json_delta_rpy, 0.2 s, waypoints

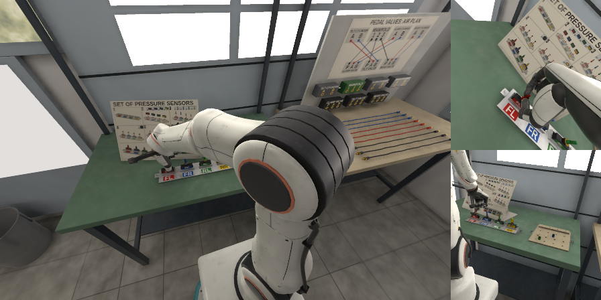R 564 248 912, 0 2 -100, 98 20 1, 0, tips 24 52 153, 27 81 156, 9 65 89, -14 60 79, -31 60 72. Base. Camera 19 132 1492, 69 -21 -70, -30 -95 0

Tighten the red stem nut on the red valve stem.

{"arm": {"position": {"x": -1.8, "y": 0.0, "z": -5.5}, "rotation": {"roll": -0.5, "pitch": 0.3, "yaw": -10.5}, "thumb": {"thumb_x": 4.0, "thumb_y": 14.0, "thumb_z": -6.0}, "index": {"index_x": 1.7, "index_y": -14.9, "index_z": -7.8}, "middle": {"middle_x": 0.0, "middle_y": 0.0, "middle_z": -0.1}, "ring": {"ring_x": -0.6, "ring_y": 0.7, "ring_z": -0.2}, "little": {"little_x": 0.5, "little_y": 0.0, "little_z": 0.0}}, "base": {"forward": 0.0, "left": 0.2, "turn_left": 0.0}}
